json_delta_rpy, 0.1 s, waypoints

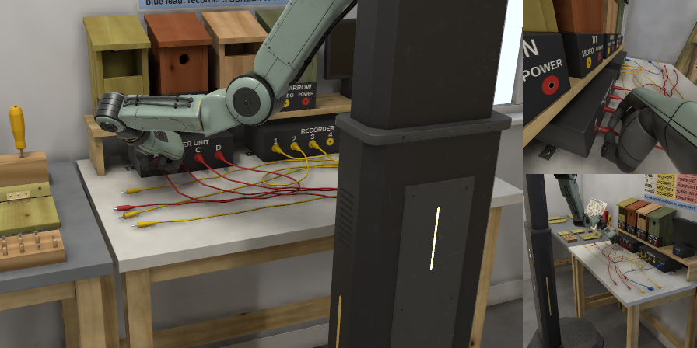R 581 260 31, 48 -2 -87, -3 -100 0, 0, tips 22 42 129, 24 67 132, 8 54 76, -14 52 68. Base. Camera -967 624 630, 86 -35 -36, -38 -93 1

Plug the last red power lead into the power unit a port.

{"arm": {"position": {"x": 3.2, "y": -0.5, "z": 0.0}, "thumb": {"thumb_x": 0.9, "thumb_y": 5.8, "thumb_z": -2.7}, "index": {"index_x": 1.0, "index_y": -6.4, "index_z": -3.5}, "middle": {"middle_x": 0.0, "middle_y": 0.0, "middle_z": -0.1}, "ring": {"ring_x": 0.0, "ring_y": -0.1, "ring_z": 0.4}}, "base": {"forward": 0.1, "left": 0.0, "turn_left": 0.0}}
